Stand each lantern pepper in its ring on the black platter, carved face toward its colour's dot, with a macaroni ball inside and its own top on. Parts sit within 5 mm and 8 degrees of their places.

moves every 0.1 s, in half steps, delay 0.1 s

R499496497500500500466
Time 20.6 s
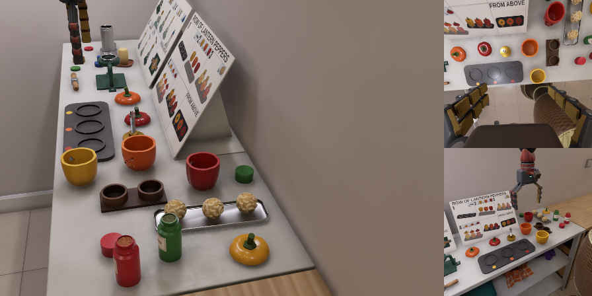C531 R419591491500600500523500403132e364463423

R508506494500502500500
R522520491501506498500
R539540486501514498500
R553552483500524500500
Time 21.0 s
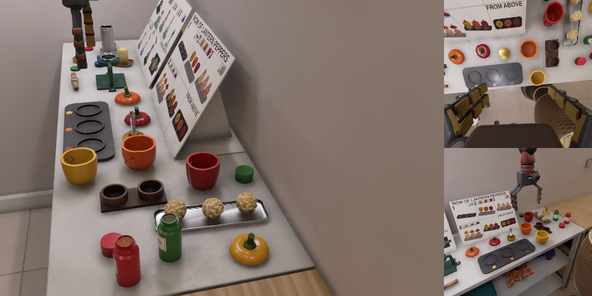C531 R423595490500600500518500402129e368465425

R565564478500532500500
R571566479501540498500
R569570478501546498500
R566570477501548498500
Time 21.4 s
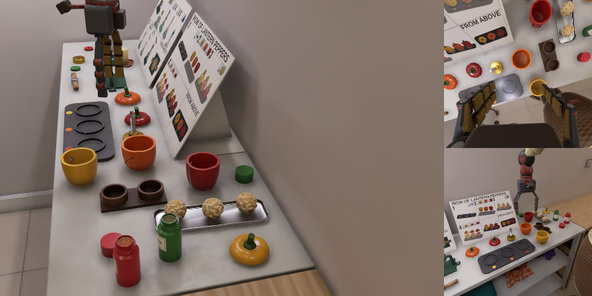C531 R438610487499600499491499400098e381471432

R558568480501548496500
R547562483501546496500
R533556486501542498500
R520548490501534498500
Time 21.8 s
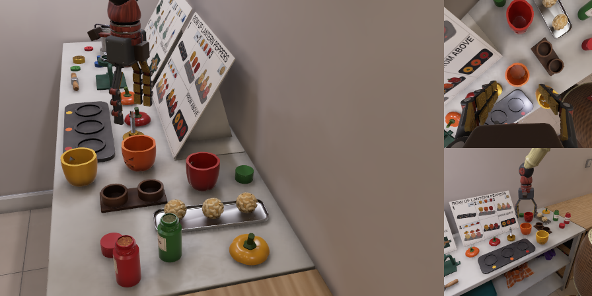C531 R448624483499600500459499409098e392479437

R512538496501524498500
R505526498501514498500
R499516496501506498500
R499506497501502498500
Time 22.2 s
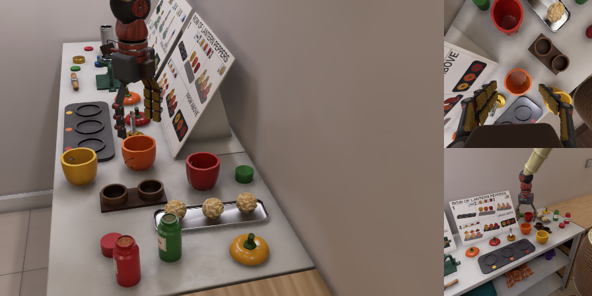C531 R450631483500600500448500415098e396482439

hold
R499498497
hold
hold
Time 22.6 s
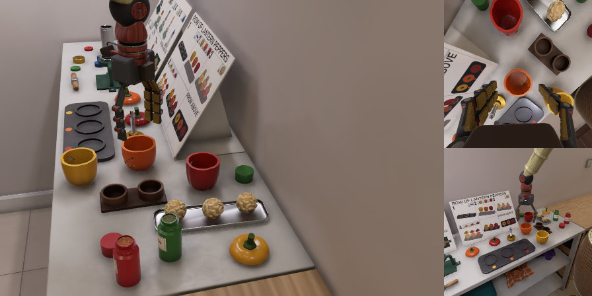C531 R450631483500600500448500415098e396483439

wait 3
R497492497
hold
R497494497
hold
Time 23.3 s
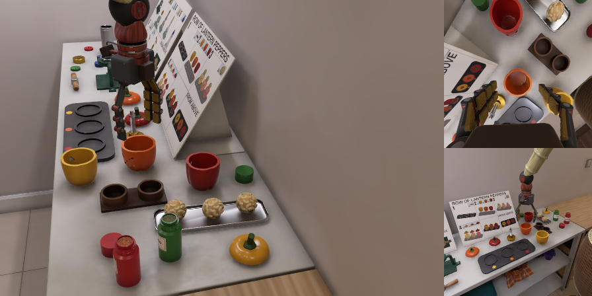C531 R450631483500600500448500415098e395482439

hold
R499520497
R498546499
R496560499
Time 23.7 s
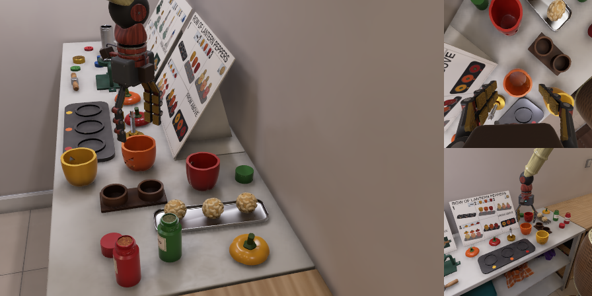C531 R450635483500600500448500415098e398485441

R498554499501500498491
R499540497
R499524497
R498510495
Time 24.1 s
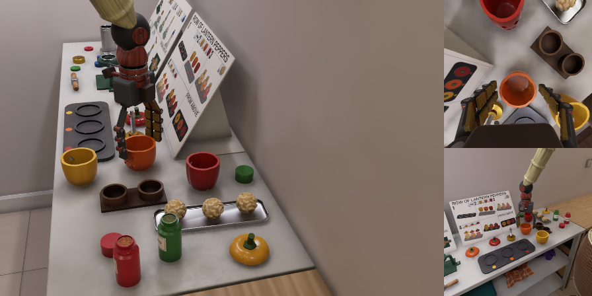C531 R450645483500600500448500415098e401490444

hold
hold
R498496499500500500482
hold
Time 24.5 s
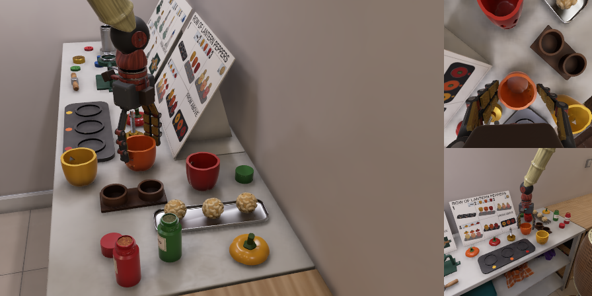C531 R450646483500600500448500415086e402490444

hold
hold
hold
hold
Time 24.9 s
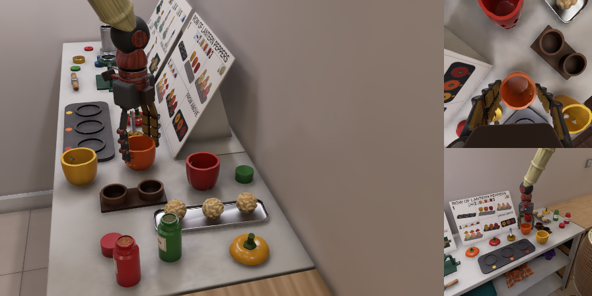C531 R450645483500600500448500415076e402490444

hold
hold
R499476497
R496452499502502501500
R489430502502504501500
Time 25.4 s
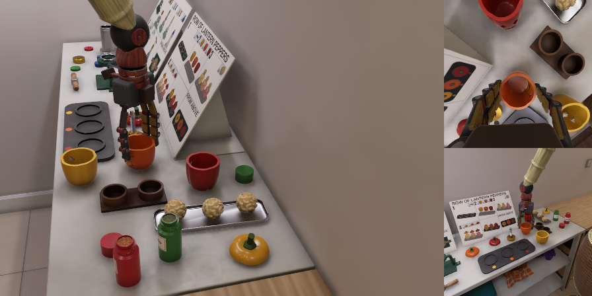C531 R450641483500600500447501415076e400488443

R477426505499508502500
R464432511500512500500
R453448517500516500500
R434466525499520502500
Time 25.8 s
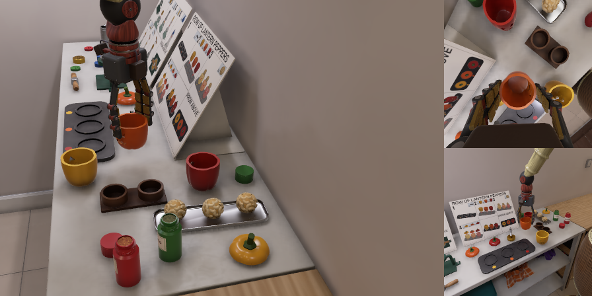C531 R443628485501600501441501420076e390480439

R421478531499524502500
R411492541499528502500
R411500549502530501500
R419504562502532501500
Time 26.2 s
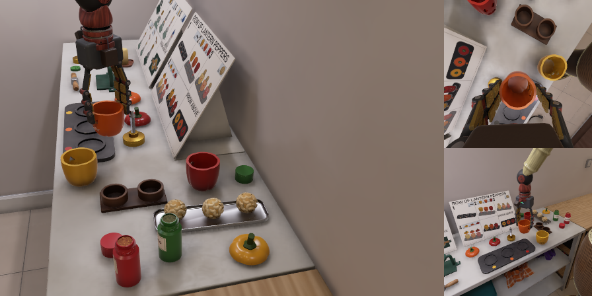C531 R424627496501600500424501435076e381477442

R429504575501534503500
R443506584501532503500
R453510590502528501500
R462514584502524501500
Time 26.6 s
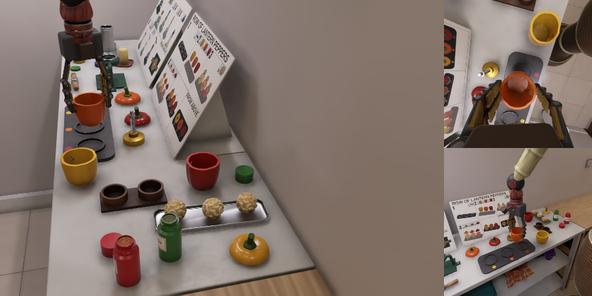C531 R414629511501600499413500451076e377481452

R468520572502522501500
R478526551504516501500
R485530537504512501500
R493526521502508501500
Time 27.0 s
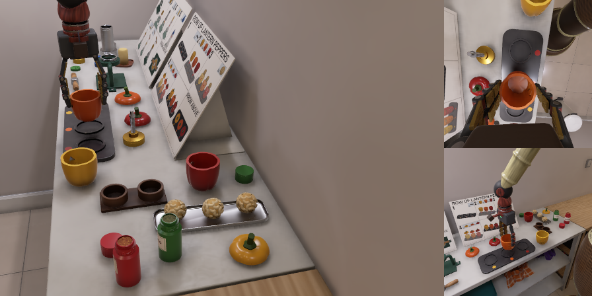C531 R408635524500600500407500463076e377487461

R495520507502506501500
R497510501
R497504497
hold
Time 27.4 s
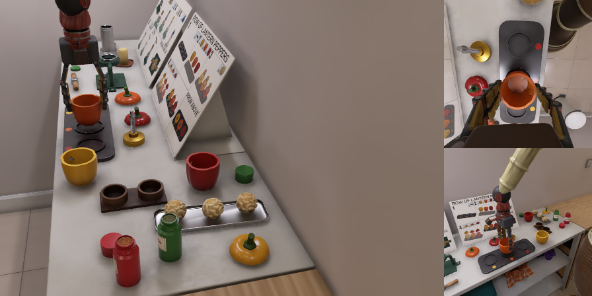C531 R408638525500600500406500465076e377489463

R499498497
hold
hold
R499506496
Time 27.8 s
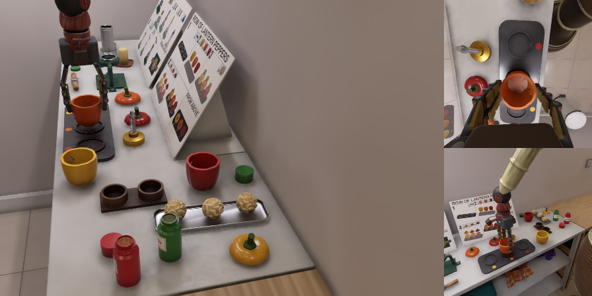C531 R408639525500600500406500465076e377489463

R498514495
R498516495
R499510497501500498515
R499504497
